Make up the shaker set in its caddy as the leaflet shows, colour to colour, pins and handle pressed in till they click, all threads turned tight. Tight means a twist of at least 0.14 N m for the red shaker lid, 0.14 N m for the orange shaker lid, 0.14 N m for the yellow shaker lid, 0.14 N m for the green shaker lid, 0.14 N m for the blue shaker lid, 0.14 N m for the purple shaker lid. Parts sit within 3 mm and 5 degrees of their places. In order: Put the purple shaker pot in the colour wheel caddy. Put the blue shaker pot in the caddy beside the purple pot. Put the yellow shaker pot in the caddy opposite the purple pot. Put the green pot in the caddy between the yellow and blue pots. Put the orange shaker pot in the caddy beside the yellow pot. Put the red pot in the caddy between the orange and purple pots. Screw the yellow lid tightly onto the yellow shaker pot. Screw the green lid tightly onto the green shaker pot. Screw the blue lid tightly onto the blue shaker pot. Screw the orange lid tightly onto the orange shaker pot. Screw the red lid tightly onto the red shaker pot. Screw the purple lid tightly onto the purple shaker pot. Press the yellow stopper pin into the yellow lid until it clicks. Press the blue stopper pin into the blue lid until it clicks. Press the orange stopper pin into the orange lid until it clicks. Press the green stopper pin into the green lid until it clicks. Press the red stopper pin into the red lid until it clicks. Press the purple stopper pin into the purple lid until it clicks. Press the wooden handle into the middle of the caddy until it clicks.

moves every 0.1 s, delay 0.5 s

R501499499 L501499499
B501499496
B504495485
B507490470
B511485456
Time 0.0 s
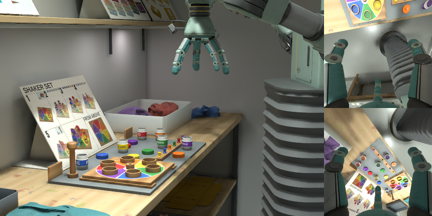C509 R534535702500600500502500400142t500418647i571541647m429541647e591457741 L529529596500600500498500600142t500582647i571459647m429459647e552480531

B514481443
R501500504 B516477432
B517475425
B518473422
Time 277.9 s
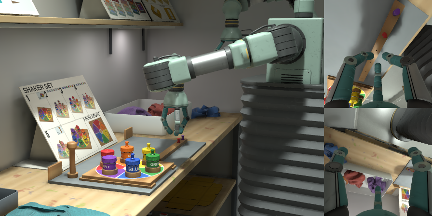C509 R577535774500600500451500413142t500418647i571541647m429541647e645457778 L515593681500600499581500559024t500520647i517490647m483490647e501534610

hold
hold
hold
hold
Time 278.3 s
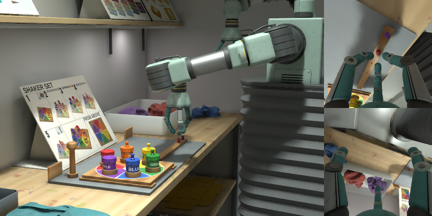C509 R577535774500600500451500413142t500418647i571541647m429541647e645457778 L517595691500600500582500558024t500520647i517490647m483490647e503536622

L500499498
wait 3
L500504498
L500510498
L500515498
L500516499
L500513499
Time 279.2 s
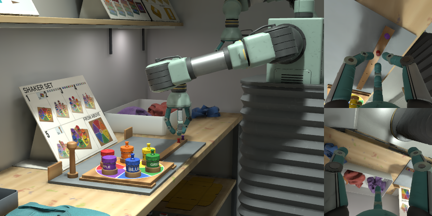C509 R577535774500600500451500413142t500418647i571541647m429541647e645457778 L517595691500600500582500558024t500520647i517490647m483490647e503536622

L500509499
hold
L501501499
hold
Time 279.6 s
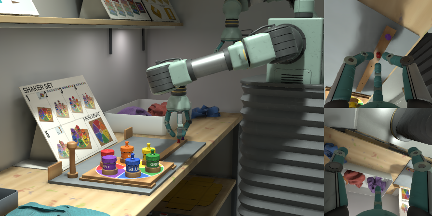C509 R577535774500600500451500413142t500418647i571541647m429541647e645457778 L517599691501600500582500558024t500520647i517490647m483490647e503538622

hold
Lt500495500i495503500m505503500
hold
Lt500494500i495503500m505503500
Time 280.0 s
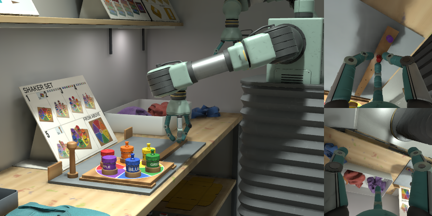C509 R577535774500600500451500413142t500418647i571541647m429541647e645457778 L517602691500600500582500558024t500520647i517490647m483490647e504540622

Lt500494500i495503500m505503500
Lt500495500i495503500m505503500
Lt500494500i495503500m505503500
Lt500496498i495503497m505503497
Lt500491495i488507492m512507492
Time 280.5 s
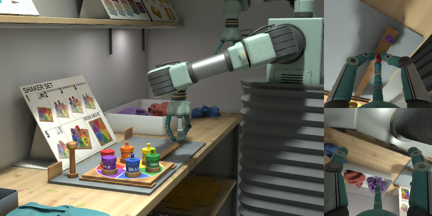C509 R577535774500600500451500413142t500418647i571541647m429541647e645457778 L517602691500600500582500558015t500516647i513492647m487492647e504540622

Lt500487491i482510487m518510487
Lt500486492m517510488
L500495498t500487493e501502502
L500488498t500488493
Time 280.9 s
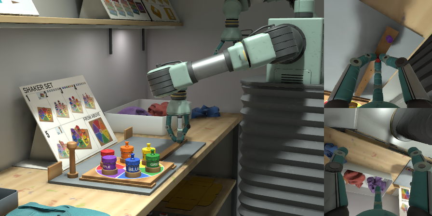C509 R577535774500600500451500413142t500418647i571541647m429541647e645457778 L517602691500600500582500558008t500511648i511494648m490494648e504540622

L495481491
L487477480
L476476465
L467478452
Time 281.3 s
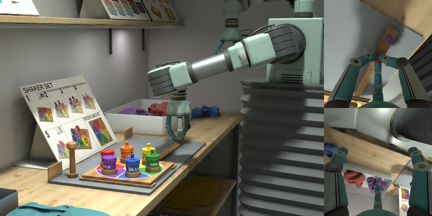C509 R577535774500600500451500413142t500418647i571541647m429541647e645457778 L517602691500600500582500558004t500510646i509495646m492495646e504540622

L461480443
L458483438
L458484438e504484440
L458485438
